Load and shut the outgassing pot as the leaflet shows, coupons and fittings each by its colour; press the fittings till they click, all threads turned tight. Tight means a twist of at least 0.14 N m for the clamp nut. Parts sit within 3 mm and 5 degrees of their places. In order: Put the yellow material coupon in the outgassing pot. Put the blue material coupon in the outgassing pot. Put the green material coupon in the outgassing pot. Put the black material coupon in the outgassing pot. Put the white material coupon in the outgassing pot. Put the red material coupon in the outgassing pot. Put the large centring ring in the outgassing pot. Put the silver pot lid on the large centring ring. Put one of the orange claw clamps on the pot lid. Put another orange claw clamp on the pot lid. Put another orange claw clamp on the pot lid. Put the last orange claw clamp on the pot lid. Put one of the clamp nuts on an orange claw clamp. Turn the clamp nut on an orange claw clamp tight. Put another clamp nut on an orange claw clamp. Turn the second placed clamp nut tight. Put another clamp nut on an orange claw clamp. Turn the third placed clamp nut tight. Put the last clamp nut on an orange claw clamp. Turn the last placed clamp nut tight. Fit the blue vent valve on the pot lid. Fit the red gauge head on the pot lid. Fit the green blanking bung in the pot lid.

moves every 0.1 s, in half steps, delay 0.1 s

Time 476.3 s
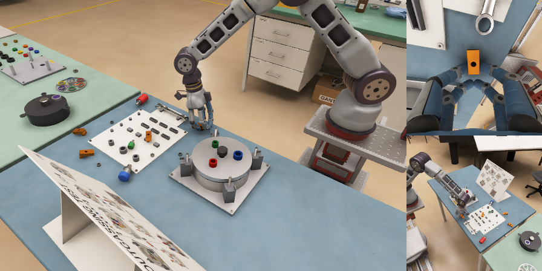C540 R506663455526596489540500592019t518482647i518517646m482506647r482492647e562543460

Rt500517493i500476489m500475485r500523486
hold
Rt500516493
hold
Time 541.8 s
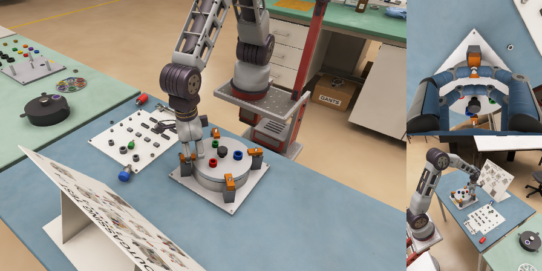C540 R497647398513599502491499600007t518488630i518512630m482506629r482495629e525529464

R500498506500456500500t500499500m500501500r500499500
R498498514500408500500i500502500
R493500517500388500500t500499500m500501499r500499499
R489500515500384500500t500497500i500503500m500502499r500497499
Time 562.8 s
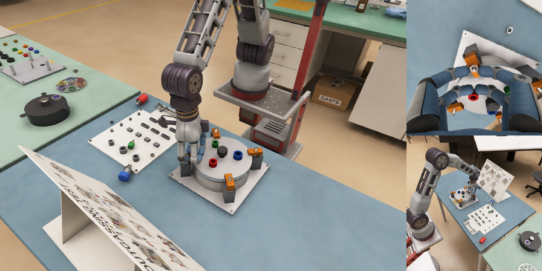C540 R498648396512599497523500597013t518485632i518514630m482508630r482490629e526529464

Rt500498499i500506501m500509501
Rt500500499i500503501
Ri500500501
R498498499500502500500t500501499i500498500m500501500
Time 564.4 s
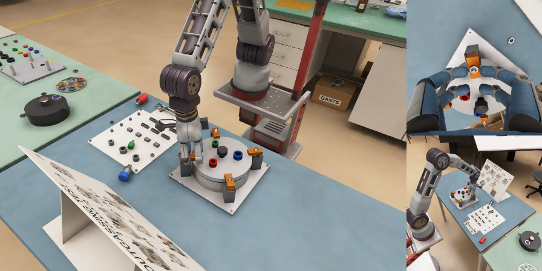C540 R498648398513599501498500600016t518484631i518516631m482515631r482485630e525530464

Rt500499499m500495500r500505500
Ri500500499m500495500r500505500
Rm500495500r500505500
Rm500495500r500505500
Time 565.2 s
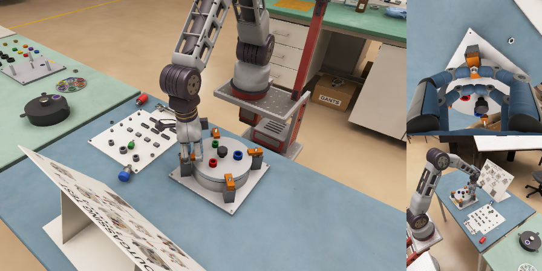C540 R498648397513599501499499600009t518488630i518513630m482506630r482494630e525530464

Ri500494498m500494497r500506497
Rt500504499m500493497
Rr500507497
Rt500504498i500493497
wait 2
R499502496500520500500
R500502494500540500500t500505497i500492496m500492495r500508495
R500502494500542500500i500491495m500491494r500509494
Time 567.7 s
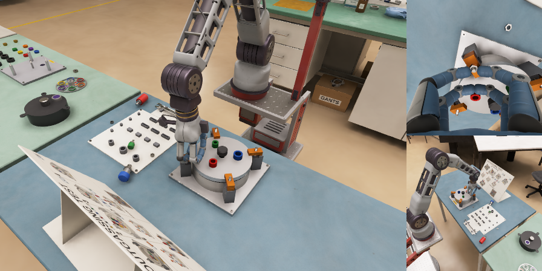C540 R498648396512599497529500596009t518488630i518513630m482506630r482493630e526529464

Rt500499500i500502500
Rt500497500i500503500m500502500r500498500
Rt500493500i500507500m500507500r500493500
Rt501495500m500509500r500491500
Rt501499500i500503500
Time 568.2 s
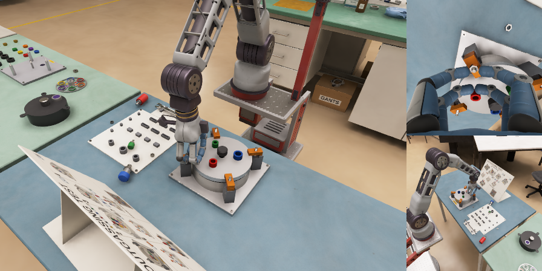C540 R498648396512599497529500596016t518484630i518516630m482509630r482490630e526529464

Ri500499500
R498498499
R497494501i500498500
R497494501
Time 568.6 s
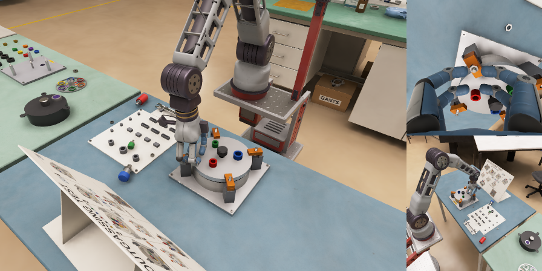C540 R498648396513599497529500596020t519483630i518519630m482517630r482483630e526529464

hold
hold
hold
R501502504500472500500
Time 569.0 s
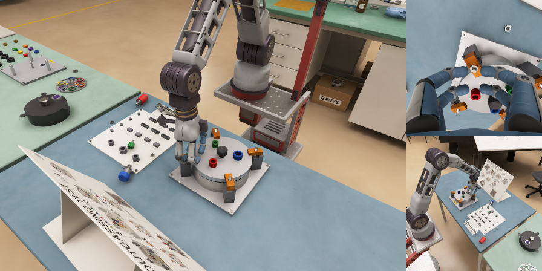C540 R497647396513599497529500596018t519483630i518517630m482517630r482483630e526529465

R501504509500448500500
R502506507500460500500
R501506503t500501500i500499500m500498500r500501500
Rt500505500i500496500m500495500r500504500
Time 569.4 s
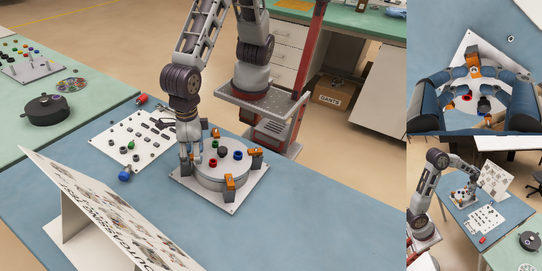C540 R498648397513599500504500600018t519483630i518517630m482517630r482483630e525529464

hold
Rt500504500i500499500m500495500r500504500
Rt500499499i500501500m500495500r500504500
Rm500495500r500504500
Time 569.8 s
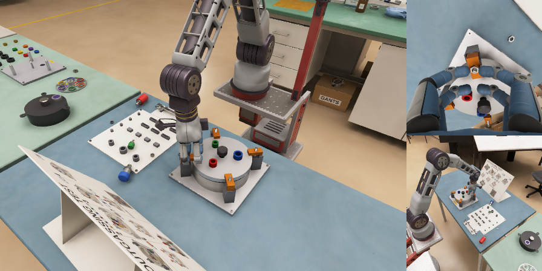C540 R498648397513599500504500600013t519486631i518515630m482511631r482487630e525529464

Rm500495500r500504500
Rm500495500r500504501
Rr500504500
Rr500505500
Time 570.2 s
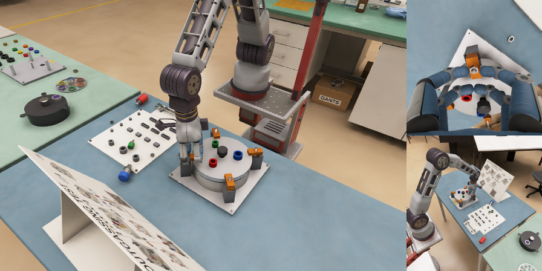C540 R498648397513599500504500600016t519484630i518517630m482506631r482492631e525529464

Rt500505498i500494497m500494496r500506496
Rt500513493i500482490m500483487r500516488
Rt500501501i500501501m500498500r500503500
Rt500508496i500492497m500488493r500512494
Rt500515490i500482489m500480484r500520485
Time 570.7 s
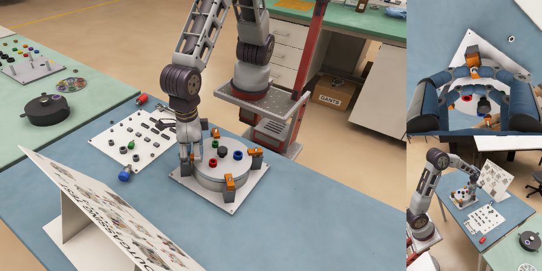C540 R498648397513599500504500600012t519486631i518513629m482505631r482493631e525529464

Rt500520485i500475481m500473474r500527475
Rm500474475r500526475
Rt499521485i500474481r500526477
Rt499518489m500474477
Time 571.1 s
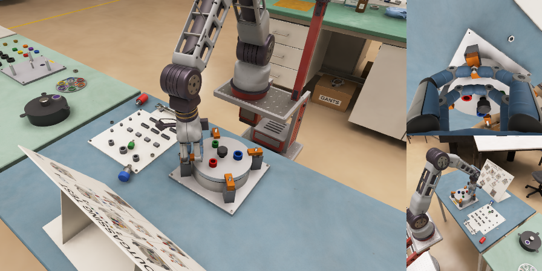C540 R498648397513599500503500600008t520489629i518513628m482504629r482494629e525529464

hold
Rt500518488m500473477r500527478
Ri500473480
Rm500474477r500526478
Ri500473479m500473476r500527477
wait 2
R499504497501520498500
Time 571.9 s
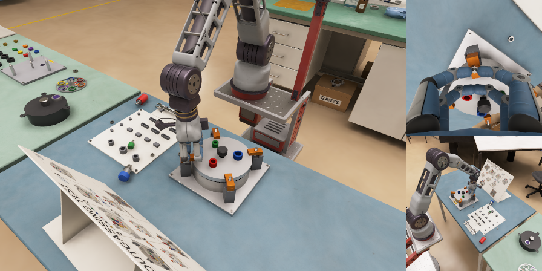C540 R497648397513599500504500600007t518490630i518513630m482504630r482495629e525529464

R499504496501540498500
R500504494500544500500
R499504496500536500500
R499504497501522498500
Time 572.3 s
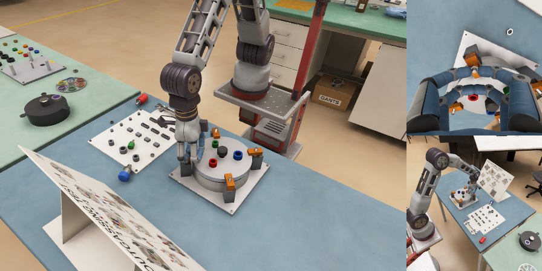C540 R497647396512599497525500597008t518489630i518513630m482504630r482495629e526529464

hold
hold
R500500500500500500500
hold
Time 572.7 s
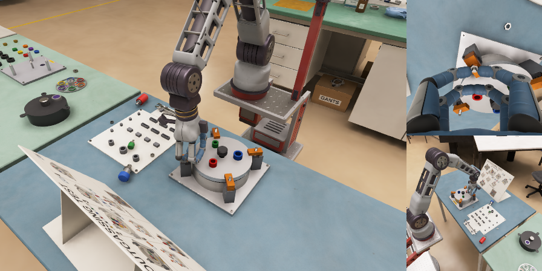C540 R497647396512599496533500594008t518489631i518513630m482504630r482495629e526529465

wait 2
Rt501516488i499476482m500475480r500525481
Rt500507495i500489493m500488493r500512493
Rt499500500i500499500m500500501r500500501
Rt500499500i500501500m500501500r500499500
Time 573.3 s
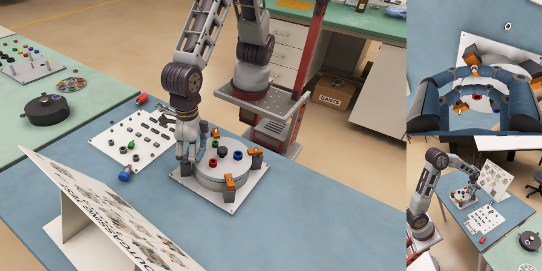C540 R498647396512599496533500594008t518489631i518513630m482504630r482495630e526529465

Rt500499500m500502499r500498499
Rt500498500i500502500m500502499r500498499
Rt500497500i500503500m500502499r500497499
Rt500494500i500506500m500507500r500493500
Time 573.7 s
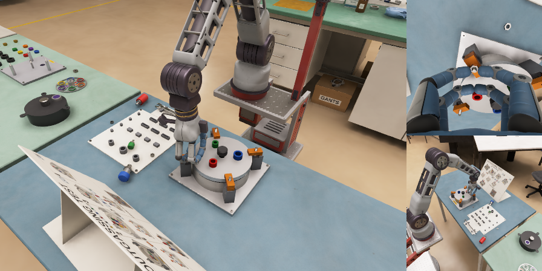C540 R497647396512599496533500594010t518488631i518514630m482507630r482492630e526529465

Ri500507500m500511500r500490500
Ri500505501r500492501
Ri500501501
hold
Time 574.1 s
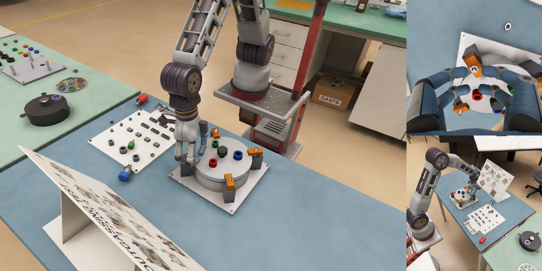C540 R497647396512599496533500594023t518482631i518521630m482516630r482483630e526529465

Ri500498500
Ri500498499
hold
Ri500499500
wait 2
R499484502500502500500
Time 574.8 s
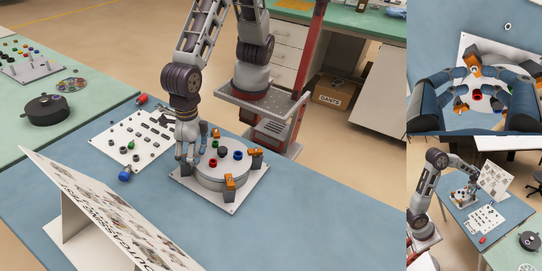C540 R497647396512599496533500594021t518481631i518519631m482518630r482482630e526529465

R499466504500500500500
R496460520501474498500
R492470537501438498500
R489488549501414498500
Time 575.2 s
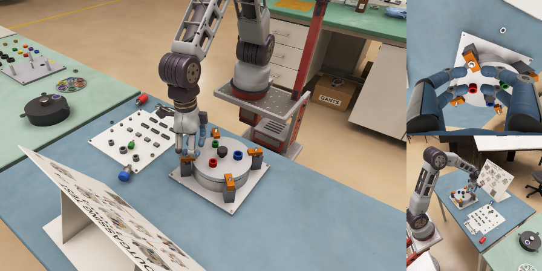C540 R497641399513599498520500598021t518481631i518518631m482518630r482482631e527527468

R488506551501402496500
R485516548501398496500
R484518543501396498500
R483520539503396499500
